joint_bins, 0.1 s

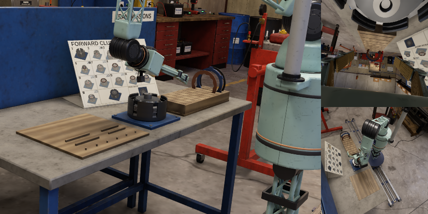R joints -40 57 119 -49 68 -3, 531 108 148, 1 -91 -42, 100 1 0, 155. Torso joints 241. Camera -522 1673 535, 55 -79 -27, -81 -59 8

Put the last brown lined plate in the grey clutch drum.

137 120 137 121 114 126 224 128
